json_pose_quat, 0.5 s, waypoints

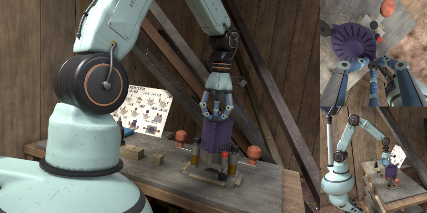R 331 -289 252, 0 -1 -100, -99 11 0, 22, tips 0 -20 146, 16 9 146, -16 9 145. Base. Camera -511 -214 422, 97 13 -18, 15 -98 9
{"arm": {"position": [0.331, -0.289, 0.252], "rotation": [0.002, 0.666, -0.746, 0.003], "gripper": 0.022, "thumb": [0.000, -0.020, 0.146], "index": [0.016, 0.009, 0.146], "middle": [-0.016, 0.009, 0.145]}, "base": [0.000, 0.000, 0.000]}

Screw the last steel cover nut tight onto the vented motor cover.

{"arm": {"position": [0.331, -0.289, 0.253], "rotation": [0.000, 0.508, -0.861, 0.006], "gripper": 0.029, "thumb": [0.000, -0.023, 0.146], "index": [0.020, 0.011, 0.146], "middle": [-0.019, 0.011, 0.145]}}
